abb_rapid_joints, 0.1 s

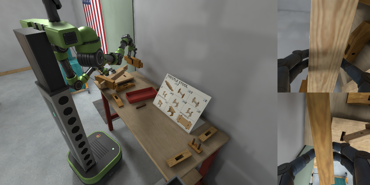R joints -28 62 48 -19 -73 -149, 766 100 248, 3 3 -100, -100 6 -2, 28, tips 0 -22 144, 12 22 146, -12 22 146. L joints 15 0 109 48 -104 -81, 487 102 145, 19 -98 -7, 3 8 -100, 50, tips 0 35 145, 12 -31 146, -12 -32 146. Torso joints 592. Base. Camera -333 -956 833, 61 54 -57, 65 -76 -2
T_ROB_R: MoveAbsJ [-27.6,61.7,48.4,-19.5,-73.1,-148.8], vmax, fine, tool0;
T_ROB_R: g_MoveTo 27.6;
T_ROB_R: Set_thumb [0.0,-22.2,144.3];
T_ROB_R: Set_index [11.5,22.5,146.5];
T_ROB_R: Set_middle [-11.5,22.5,146.5];
T_ROB_L: MoveAbsJ [14.6,-0.4,109.1,47.8,-103.9,-80.8], vmax, fine, tool0;
T_ROB_L: g_MoveTo 49.6;
T_ROB_L: Set_thumb [0.0,34.9,144.9];
T_ROB_L: Set_index [11.5,-31.3,146.1];
T_ROB_L: Set_middle [-11.5,-32.1,146.3];
Set_torso [592.0];
Set_base [0.0,0.0,0.0];

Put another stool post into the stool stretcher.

T_ROB_R: MoveAbsJ [-29.9,65.3,39.5,-15.2,-64.5,-152.9], vmax, fine, tool0;
T_ROB_R: g_MoveTo 12.8;
T_ROB_R: Set_thumb [0.0,4.7,131.7];
T_ROB_R: Set_index [11.5,0.3,138.3];
T_ROB_R: Set_middle [-11.5,-0.9,137.7];
T_ROB_L: MoveAbsJ [14.6,-0.3,109.1,48.0,-104.5,-80.0], vmax, fine, tool0;
T_ROB_L: g_MoveTo 35.1;
T_ROB_L: Set_thumb [0.0,4.1,134.9];
T_ROB_L: Set_index [11.5,-9.9,139.4];
T_ROB_L: Set_middle [-11.5,-10.1,140.4];
